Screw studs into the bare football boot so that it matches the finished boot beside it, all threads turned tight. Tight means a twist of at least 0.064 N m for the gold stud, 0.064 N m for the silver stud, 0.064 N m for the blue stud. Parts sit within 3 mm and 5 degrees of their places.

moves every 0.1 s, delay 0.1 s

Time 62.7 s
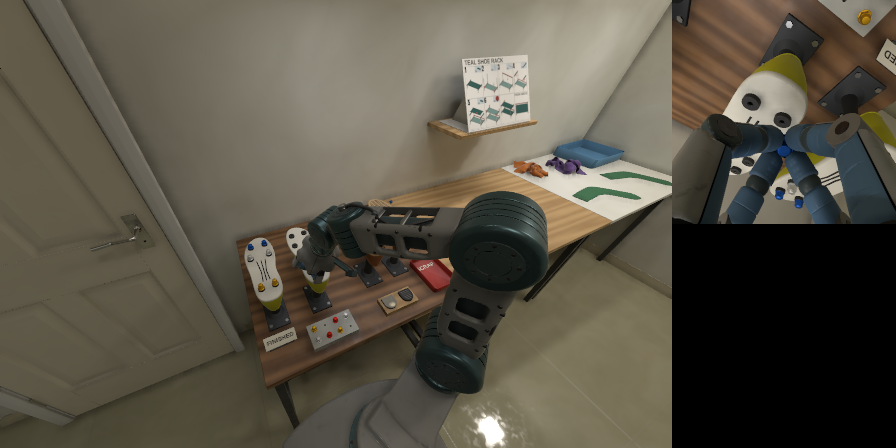C540 R482641370479591537405489472010t500486656i515500656m500515656r485500656e548554306

R481499539493485493500e467512538
R481499539493486493500e467516540
R481499539494486493500
R480499539494485493500i486501493r513501493
R480499539494485493500i486501493r513501493
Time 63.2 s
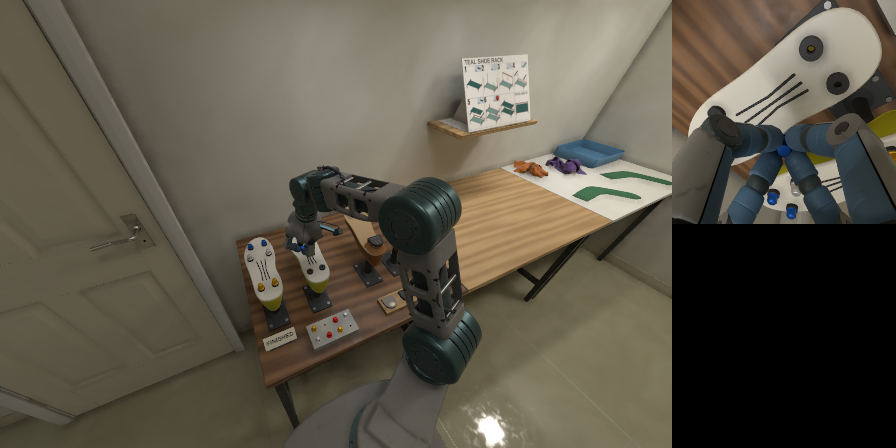C540 R472640390485597520414497449010t500486656i515500656m500515656r485500656e530560326

R480499539494486492500i486501493r513501493
R480499539494486492500i486501493r513501494
R480499536494487493500i486501493r513501494
R483500533495488494500i486501493r513501494
R488500525497491496500i486501493r513502493
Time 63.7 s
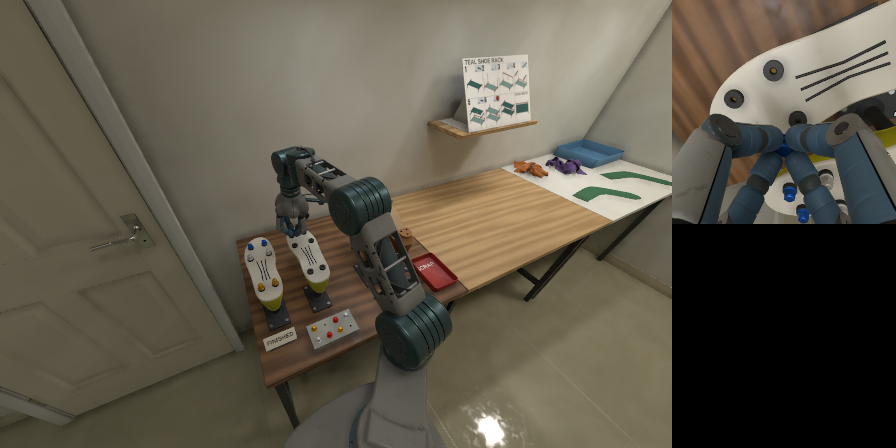C540 R463640409495600504430500428010t500486656i515500656m500515656r485500657e510573349

R492499516498494497500i486502493r513502493
R496498507i486502492r513502493
Ri486502492r513502493
Ri486502492r513502493
Ri486502493r513502493
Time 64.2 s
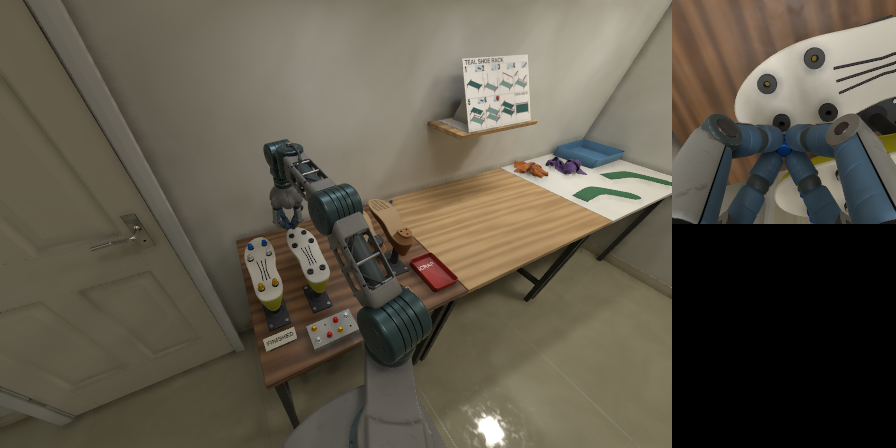C540 R459640417500600500438500422010t500486656i515500656m500515656r485500657e500581357

R500500500i486502493r513502493
Ri486502493r513502493
Ri486502492r513502493
R500504501i486502492r513502493
R500511501i486502492r513502493
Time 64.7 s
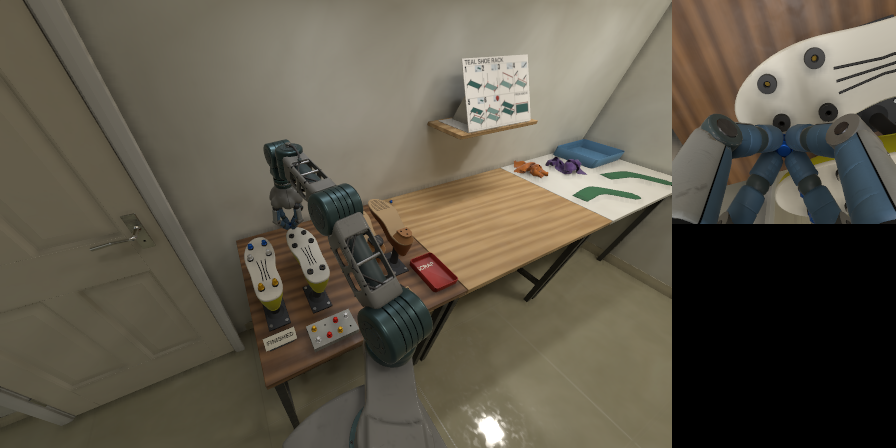C540 R459640417500600500438500422010t500486656i515500656m500515656r485500657e500581357

R499517502i486502493m500488494r513502493
R499519502i486502493r513502493
R499516501i486502493r513502493
R500511500i486502492r513502493
R500507500i486502492r513502493
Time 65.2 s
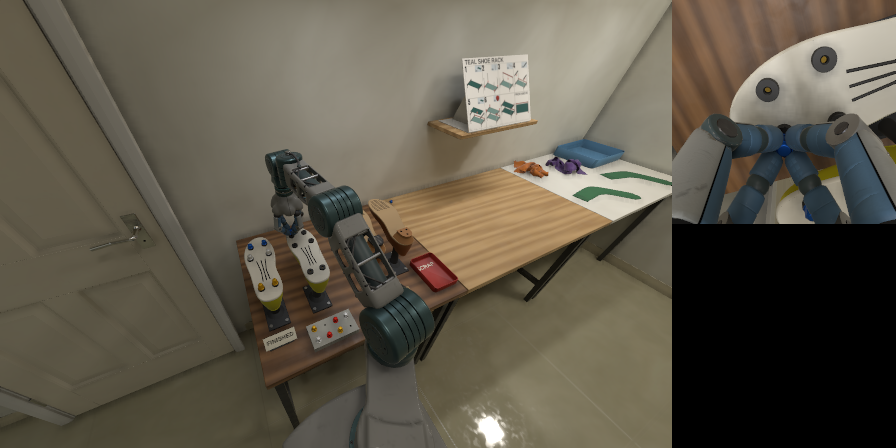C540 R459648417500600500438500422010t500486656i515500657m500515656r485500657e500582358

R500506500i486502492r514502493
R500504501500512500500i486502493r514502493
R500502501500532500500i486502493r514502493
R500502501500548500500i486502493r514502493
R500502500500554500500i486502492r513502493
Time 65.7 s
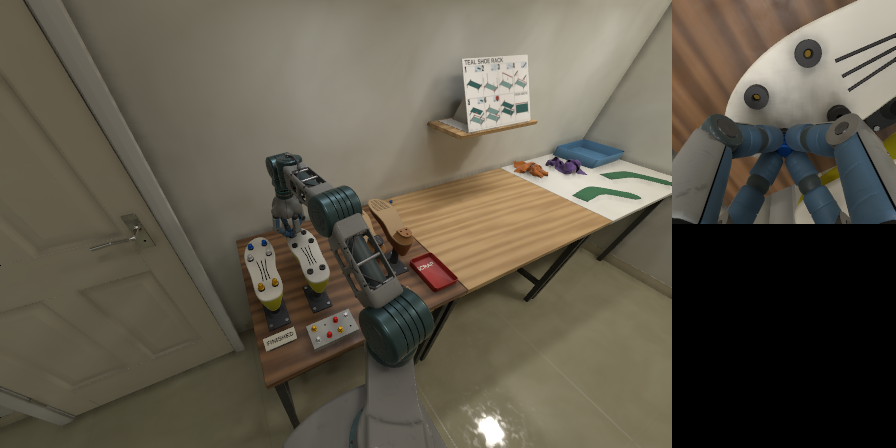C540 R459650418500600500418500443010t500486656i515500657m500515656r485500656e499583358

R500502501500555500500i485502492r513502493
R500502501500554500500i485502492r513502493
R500501501500554500500i486502493r513502493
R500501501500555500500i486502493r513502493
R500502501500555501500i486502492r513502493e501499501
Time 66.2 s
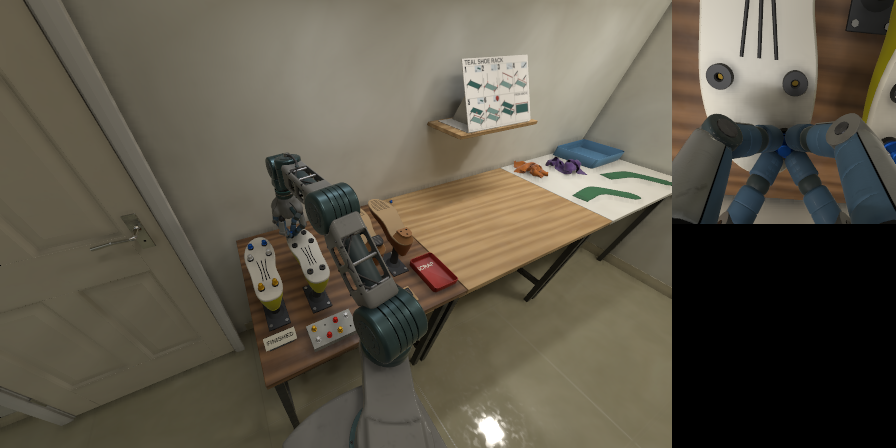C540 R459650418500600500406500535010t500486656i515500657m500515656r485500656e498580357

R500502501500555501500i485502492r513502493
R501501501500555500500i486502492r513502493
R500501501499555500500i486503492r513503493
R500501501500555500500i486503492r513503493
R501501501500554500500i486503492r514503492
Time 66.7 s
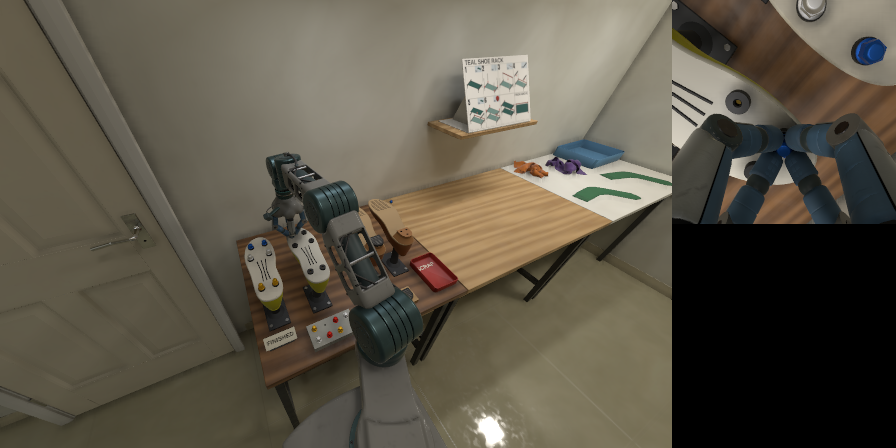C540 R459650417500600500477500597010t500486656i515500656m500515656r485500656e497579357

R501501501500554500500i486503492r514503492
R501501501500554500500i486503493r514503493
R501501501500555500500i486503493r513503493
R501501501500555500500i486503493r513503493e500498499
R501501501500554500500i486503492r514503493
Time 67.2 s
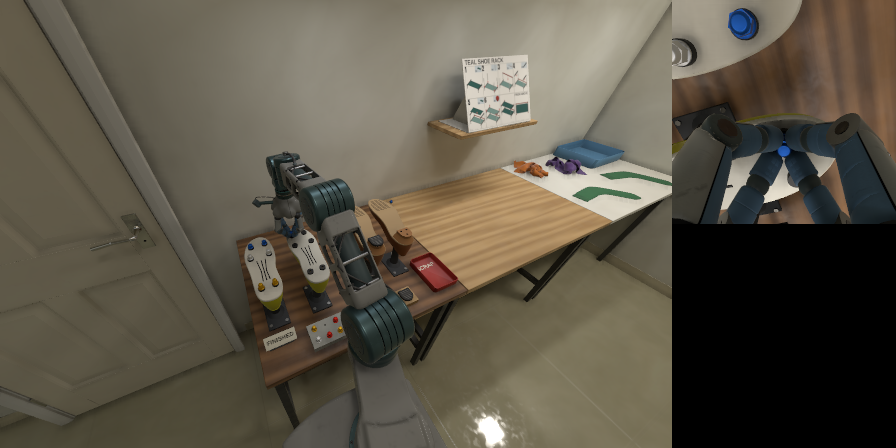C540 R459650418500600500568500573010t500486656i515500656m500515656r485500656e495577356

R501501501500554500500i486503492r514503493
R500501501500554500500i486503493r514503493
R501501501501554500500i486503493r514503493
R501501501501554500500i486503493r514503492
R501501501500555500500i486503493r514503492
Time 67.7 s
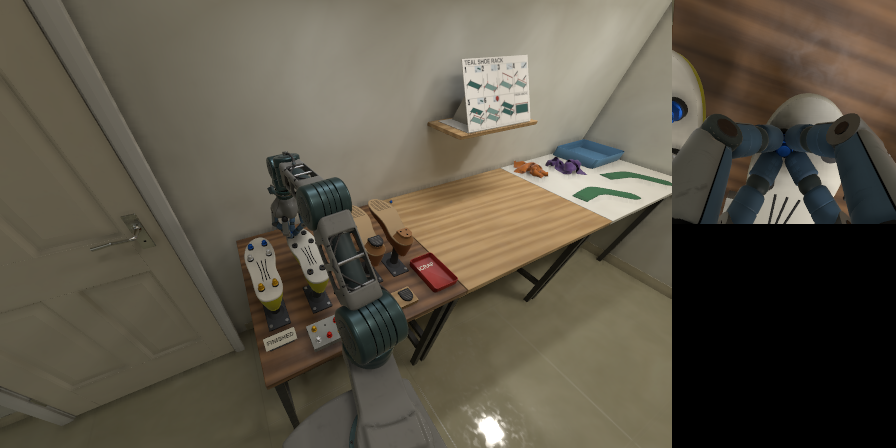C540 R459650418500600500599500486010t500486656i515500656m500515656r485500657e494575355

R501500501500546500500i486503493r514503492
R501498501500530500500i486503493r514503493
R501497501500516500500i486503493r514503493
Ri486503492r514503492
Ri486503492r515503492
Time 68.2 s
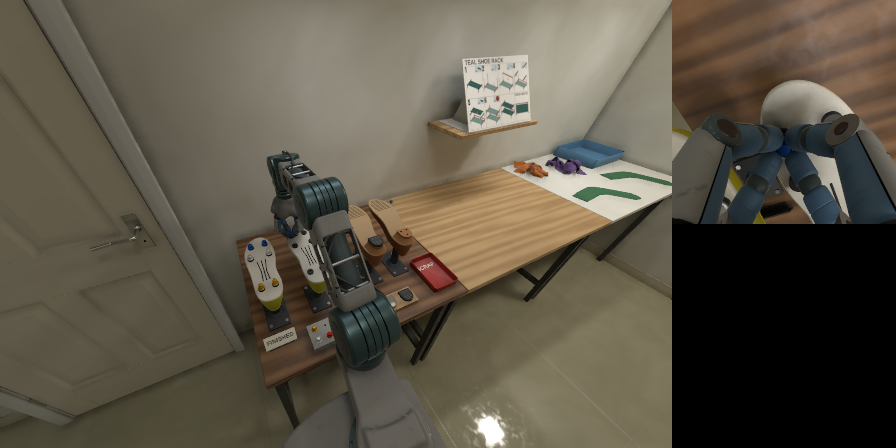C540 R459650417500600500574500433010t500486656i515500656m500515656r484500657e492575354

Ri486503492r515503492
Ri486503492r515503492
R500500500500500500500i486503492r515503492
Ri486503492r515503492
Ri486503492r515503492
Ri486503492r515503492
Rt500506497i488503494m500489495r512503494
R501498500t500503499i495501498m500495498r505501498
R501497500500501500500t500499500i501500500m500501500r499500500
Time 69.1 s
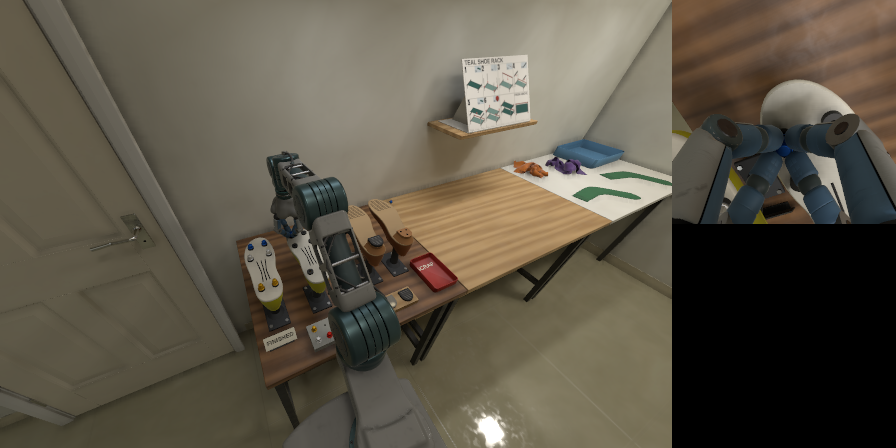C540 R459650417500600500574500432010t500486656i515500656m500515656r484500656e492575354

Rt500497500i503500500m500503500r497500500
R500499501500498500500t500497500i503500500m500504500r497500500
R500500500500480500500
R500501500500458500500i502500500
R500500499500445500500t500498500i502500500r499500500
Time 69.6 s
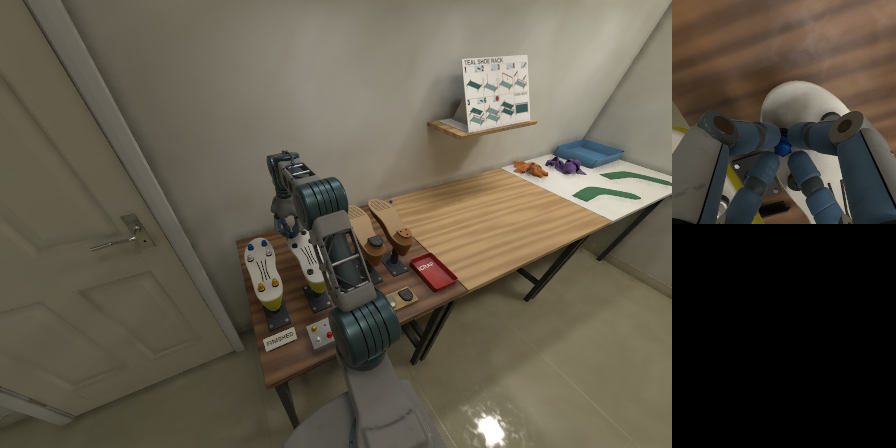C540 R459650418500600500580500440018t500482657i518500657m500519657r481500657e492575354

R500500500500443500500t500498500i502500500m500501500r498500500
R500500500500443500500t500497500i502500500m500502500
R500500500500442500500t500498501
R500500500500442500500i501500501
R500500500500442500500m500501501
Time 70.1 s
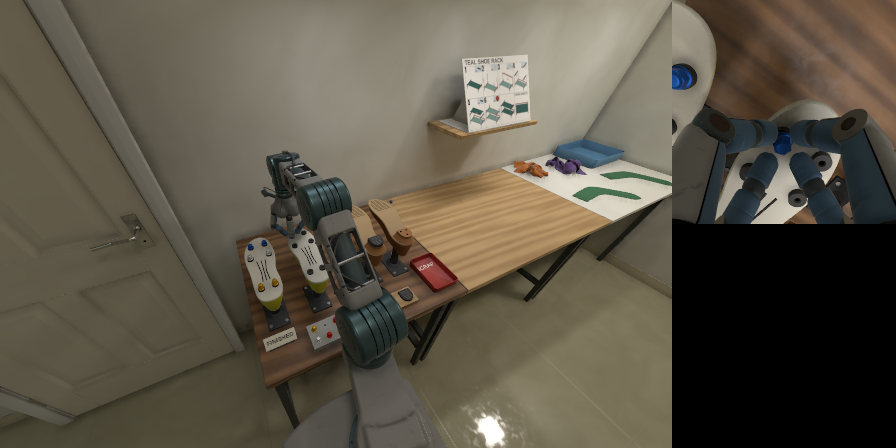C540 R459650417500600500593500536023t500479657i521500657m500521657r479500657e494576355

R500500500500442500500
R500500500500443500500e507505502
R500500500500443500500
R501500500500442500500
R500500500500442500500
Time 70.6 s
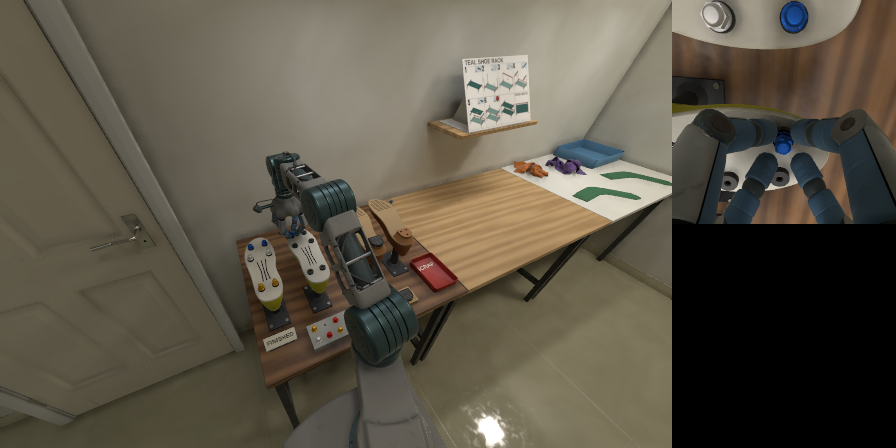C540 R459650418500600500517500599024t500478658i521500658m500522658r479500657e496577356

R500500500500442500500
R500500500500443500500
R500500500500443500500
R500500500500443500500
R500500500500442500500e503507504
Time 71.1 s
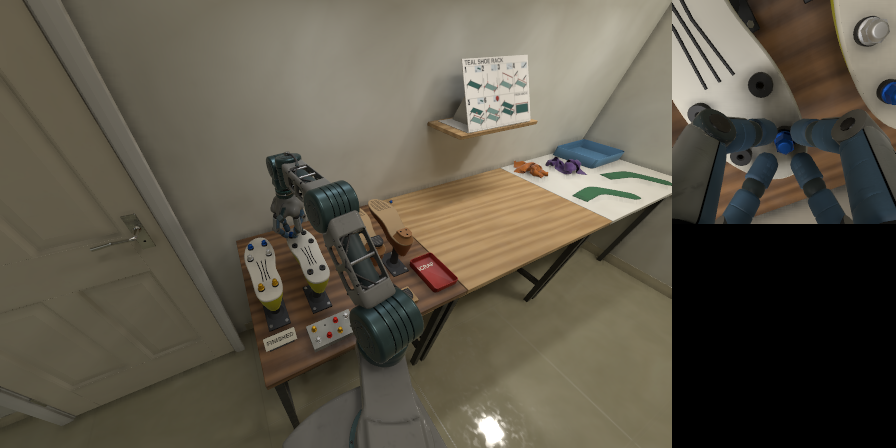C540 R459650418500600500424499565024t500478658i521500658m500522658r479500657e498579357

R500500500500442500500
R500500500500442500500
R500500500500443500500
R500500500500443500500t500501500i499500500m500499500r501500501
R500499500501443500500
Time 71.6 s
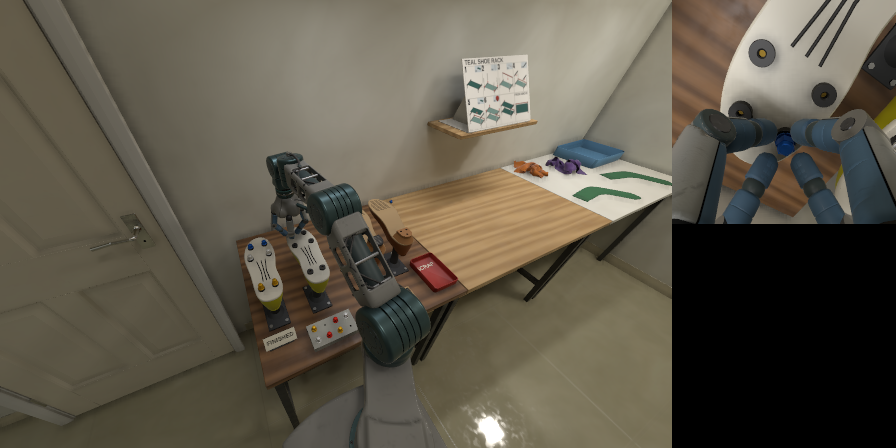C540 R459650418499600500405499467024t500478658i521500658m500522658r479500657e499581358

R500500500501442500500r501500500
R500501499500442500500
R500501500500442499500
R500501500500443500500
R500501500500444500500t500504500i496500500m500496500r503500500
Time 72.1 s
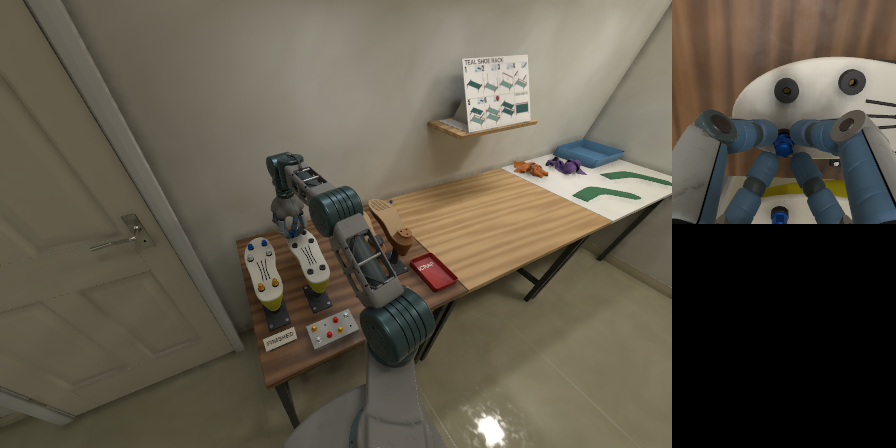C540 R459650417500600500480500402023t500479658i521500658m500521658r480500657e500583358

R501502500500460500500t500505500i494500500m500494500r505500500
R500501500501481500500t500506500
R500500500501494500500t500506500i494500500m500494500r505500500
R500500500500499500500t500502498i497500498m500496498r503500498
R500500500500517500500t500506496i490500494m500489494r510500494
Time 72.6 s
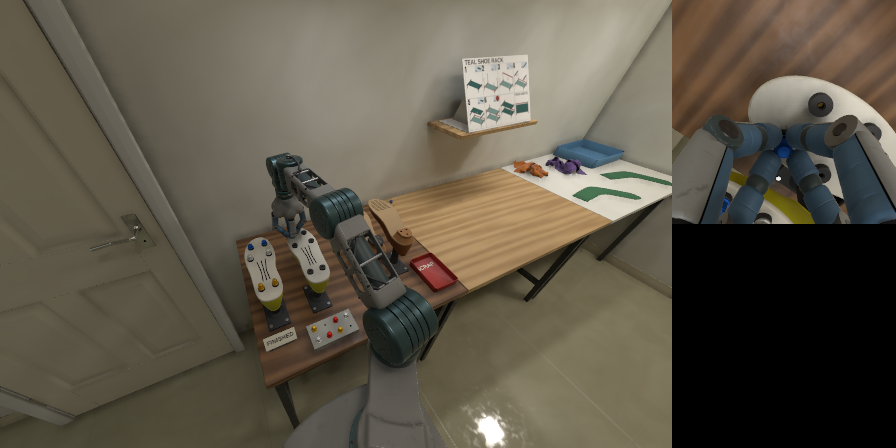C540 R459650418500600500537500407013t500484658i515500658m500517658r483500658e500584358

R500500500500540500500t500510494i484500491m500483490r516500491
R500499500500554500500t500509495i487500493m500486492r514500493
R500499500500558500500t500509495i486500492m500485491r515500492
R500499500500558500500t500510494i485500491m500483490r516500491e500499500
R500499500500558500500i484500491m500482490r517500491
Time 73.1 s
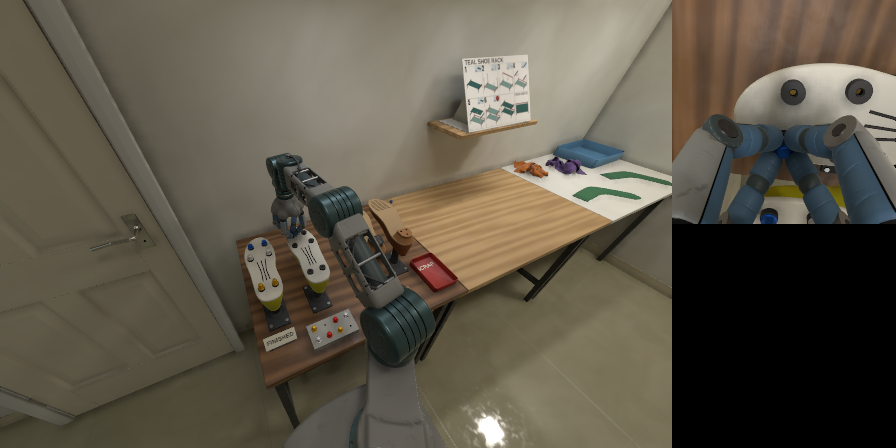C540 R459650417500600500471500404011t500485657i514500657m500515657r484500657e500583358

R500499501500558500500
R500499501500558500500t500510495
R500499501501558500500
R500499501501558500500
R500499502500558500500
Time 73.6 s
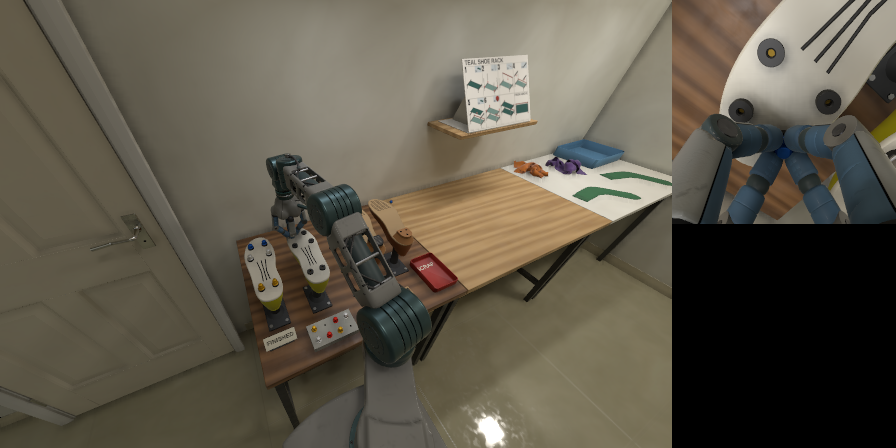C540 R459651417500600500403500476011t500485656i514500657m500515657r485500657e499581357

R500499502500558501500
R500499502500558500500e500499499
R501499502500558500500
R501499502500558500500
R501499502500558500500
